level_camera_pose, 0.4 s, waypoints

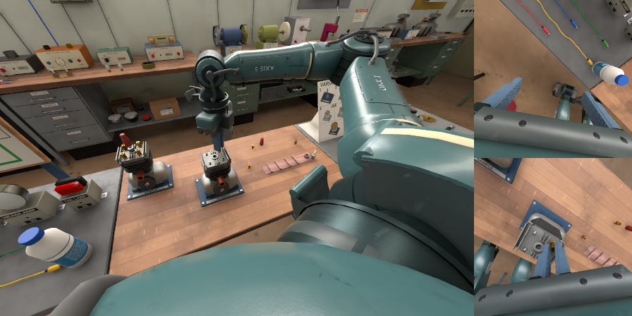R -55 316 371, 0 100 -1, 39 0 92, 9. L -532 237 -57, 1 100 0, 61 0 79, 110. Base. Head -40 45. Camera 496, 0 71 71, 100 0 0
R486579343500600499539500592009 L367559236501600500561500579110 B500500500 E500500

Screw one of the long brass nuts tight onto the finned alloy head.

R486579343500600499596500529006
